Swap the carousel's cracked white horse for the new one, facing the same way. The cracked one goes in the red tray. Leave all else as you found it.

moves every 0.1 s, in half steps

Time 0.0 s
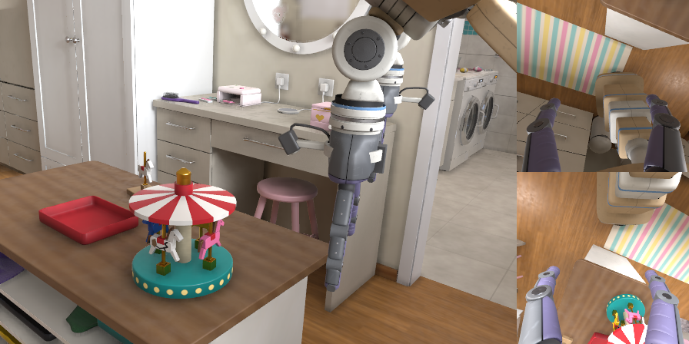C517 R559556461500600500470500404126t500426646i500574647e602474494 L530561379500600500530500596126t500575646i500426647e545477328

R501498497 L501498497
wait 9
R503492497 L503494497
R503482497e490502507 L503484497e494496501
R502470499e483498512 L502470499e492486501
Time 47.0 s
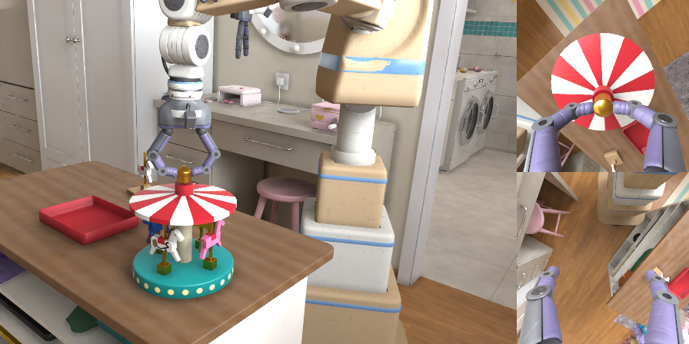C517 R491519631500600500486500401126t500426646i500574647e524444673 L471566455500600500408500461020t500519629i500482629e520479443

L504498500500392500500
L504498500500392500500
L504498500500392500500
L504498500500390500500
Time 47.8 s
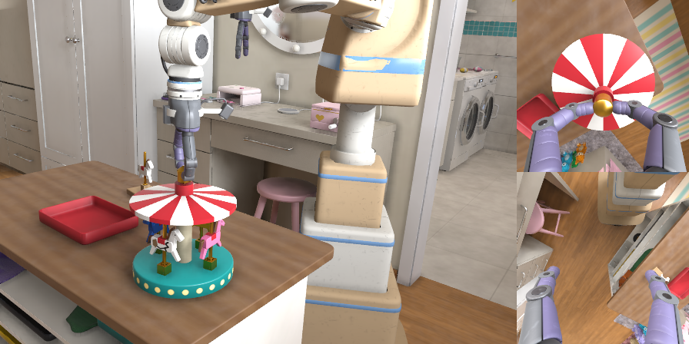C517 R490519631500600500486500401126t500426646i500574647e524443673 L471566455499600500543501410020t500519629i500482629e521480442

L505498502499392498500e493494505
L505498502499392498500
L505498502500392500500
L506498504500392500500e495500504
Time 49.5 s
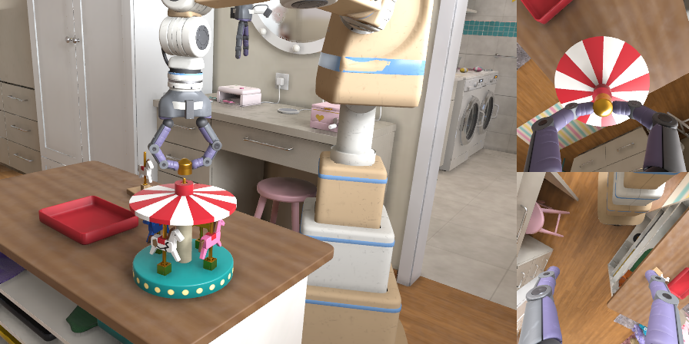C517 R491519632500600500486500401126t500426646i500574647e524444673 L472562455500600500593500537020t500519629i500482630e521478442

L499464513500504500500t500490495i500518490e492476508
L493472535500510500500t500491496i500517491
L486494558498518501500t500492496i500515492
L479518579500524500500
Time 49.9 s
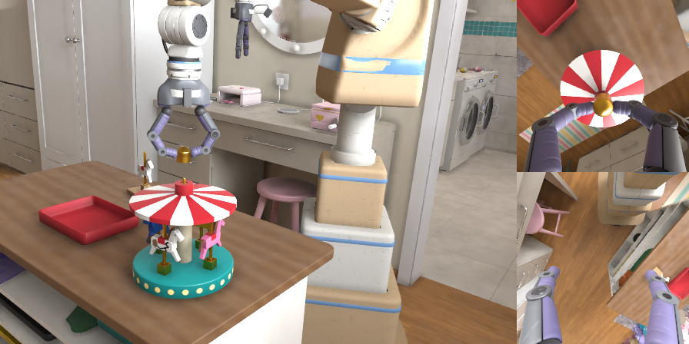C517 R491519632500600500486500401126t500426646i500574647e524444673 L470558462500600500596500530021t500519630i500482630e518474445

L475532589500528500500t500492496i500514493
L476542591500528500500t500493496i500513493
L477548593500530500500t500493497
L476552591500530500500i500512494
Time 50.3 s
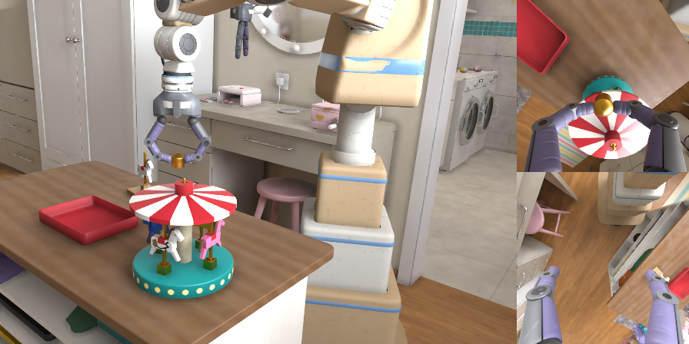C517 R490519632500600500486500401126t500426646i500574647e524444673 L464568481500600499600500509021t500520630i500482630e505477455

L477556593501528502500
L479558592503528501500
L478558586503528501500
L477560584501526502500
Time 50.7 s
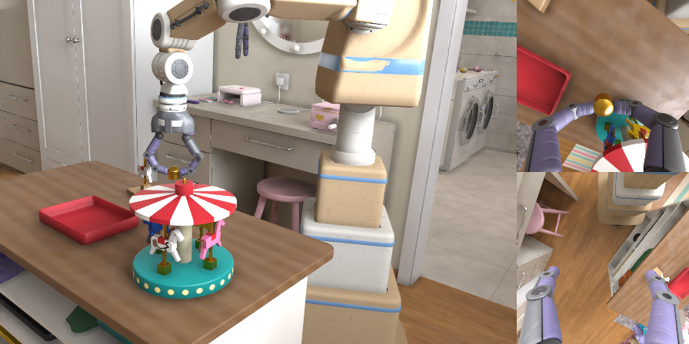C517 R490519632500600500486500401126t500426646i500574647e524444673 L458581500501600500599499488021t500520630i500482630e494484471

L476562586501526502500
L479564583501526502500e468544598
L479568579499526503500
L482568569499522503500
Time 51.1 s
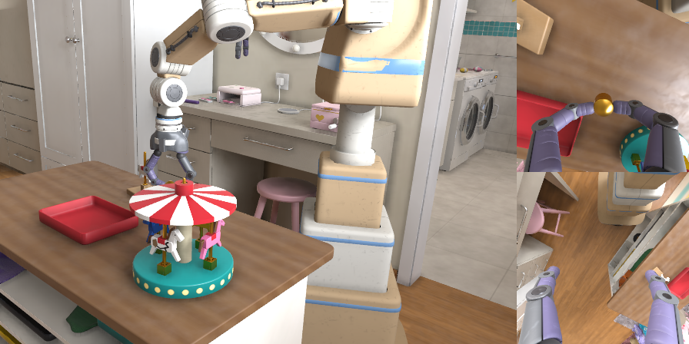C517 R490519632500600500486500401126t500426646i500574647e524444673 L453596518501600499595499468021t500520630i500482630e488494491

L485566556501518502500
L490556537501512502500
L496548521501508502500
L499534507
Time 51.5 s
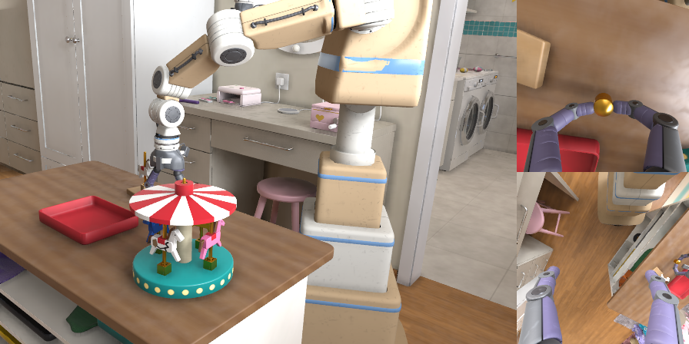C517 R491519632500600500486500401126t500426646i500574647e524444673 L450609528501600499591499459021t500520630i500482630e489505507

L502524499
L504510498
hold
hold
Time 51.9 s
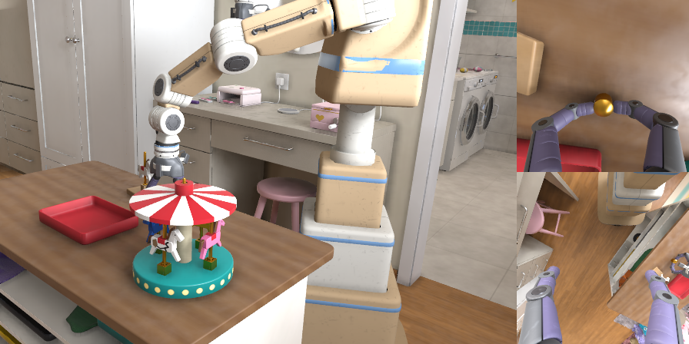C517 R491519632500600500486500401126t500426646i500574647e524444673 L450613528500600500591500458021t500520629i500482630e490509510

Lt500494497i500509496
Lt500498499i500503499
Lt500501500i500499500
L506494498t500503500i500497500
L506478498t500505501i500496500
L503458497t500512500i500488500
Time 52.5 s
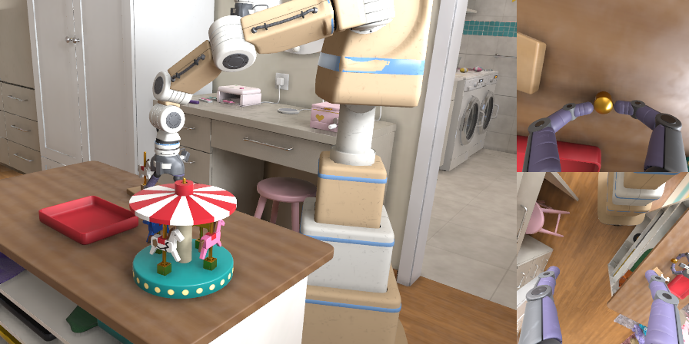C517 R490519632500600500486500401126t500426646i500574647e524444673 L450610528500600500591500459029t500524630i500479630e490507508

L504440489t500509500
L510430478500502500500t500505500i500492501
L517424458499504498500
L521422439499506498500
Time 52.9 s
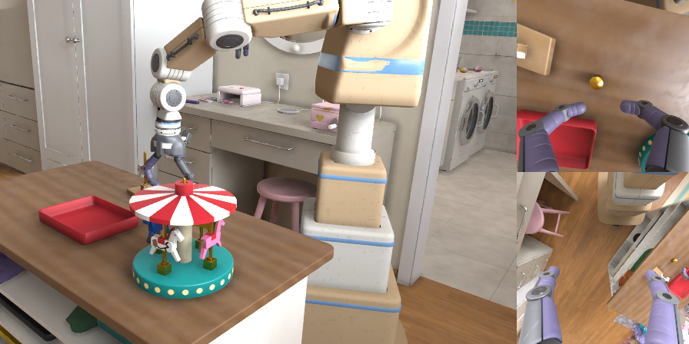C517 R491519632500600500486500401126t500426646i500574647e524444673 L452596521499600499590500457046t500531630i500469631e487496496

L525424426499508498500
L527428421499508498500
L527430416499508498500
L528432414499508498500
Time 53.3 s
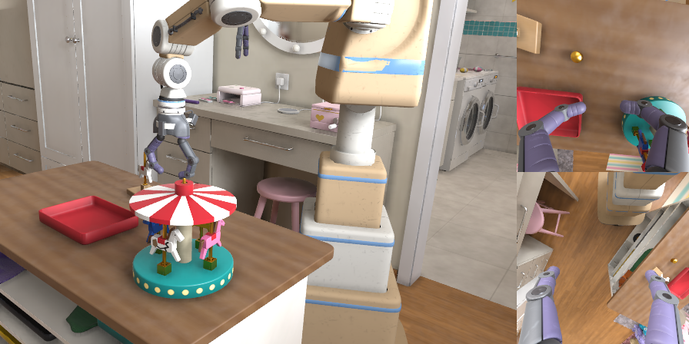C517 R491519632500600500486500401126t500426646i500574647e524444673 L456583507499600499588500452046t500531630i500469631e492485476

L528436414501508497500
L528440414501508497500
L528440414499508498500e543460442
L530440413497508499500e548460445
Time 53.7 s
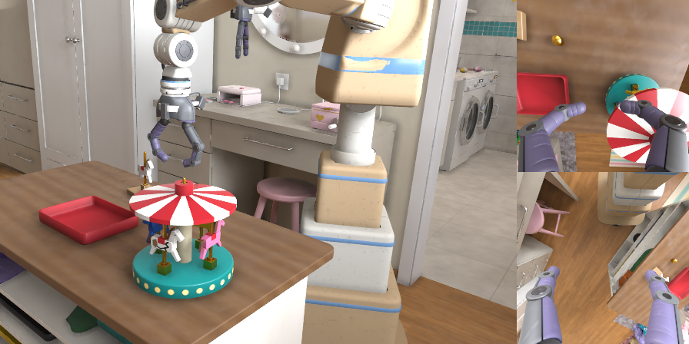C517 R490519631500600500486500401126t500426646i500574647e524443673 L463568485500600500584500446046t500531630i500469631e502476460

L529444411498508501500e551474447
L530448409499510498500e553480451
L529452411499510498500
L527462416499508498500
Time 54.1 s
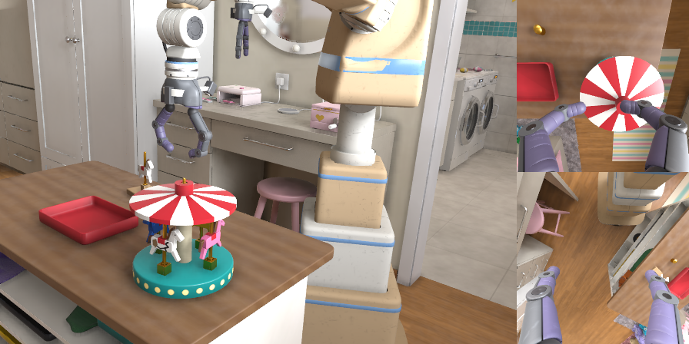C517 R491519631500600500486500401126t500426646i500574647e524444673 L469558466500600500580500440046t500531630i500469631e514472448

L523480427499508498500
L518498445498506501500
L511514469
L506524489
